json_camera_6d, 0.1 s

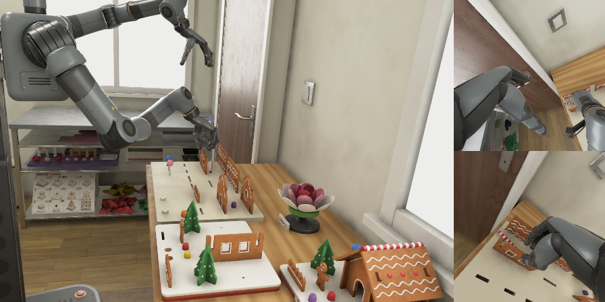R -89 -18 1431, -7 95 29, 97 0 24, 20, tips 17 28 123, 25 65 125, 6 65 124, -13 40 67. L -121 -351 1421, -8 95 29, -88 7 -46, 96, tips 17 13 122, 29 -106 123, 6 -107 125, -18 -107 121. Base. Camera 513, 8 -95 -29
{"right": {"position": [-0.089, -0.018, 1.431], "rotation": [-0.227, -0.302, 0.926, 0.971, 0.002, 0.239], "gripper": 0.020, "thumb": [0.017, 0.028, 0.123], "index": [0.025, 0.065, 0.125], "middle": [0.006, 0.065, 0.124], "ring": [-0.013, 0.040, 0.067]}, "left": {"position": [-0.121, -0.351, 1.421], "rotation": [0.464, 0.290, -0.837, -0.883, 0.070, -0.465], "gripper": 0.096, "thumb": [0.017, 0.013, 0.122], "index": [0.029, -0.106, 0.123], "middle": [0.006, -0.107, 0.125], "ring": [-0.018, -0.107, 0.121]}, "base": [0.000, 0.000, 0.000]}

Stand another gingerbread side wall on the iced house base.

{"right": {"position": [-0.089, -0.013, 1.432], "rotation": [-0.227, -0.302, 0.926, 0.971, 0.002, 0.238], "gripper": 0.020, "thumb": [0.017, 0.028, 0.123], "index": [0.025, 0.065, 0.125], "middle": [0.006, 0.064, 0.124], "ring": [-0.013, 0.040, 0.066]}, "left": {"position": [-0.121, -0.351, 1.421], "rotation": [0.464, 0.290, -0.837, -0.883, 0.070, -0.465], "gripper": 0.096, "thumb": [0.017, 0.013, 0.122], "index": [0.029, -0.106, 0.123], "middle": [0.006, -0.107, 0.125], "ring": [-0.018, -0.107, 0.121]}, "base": [0.000, 0.000, 0.000]}
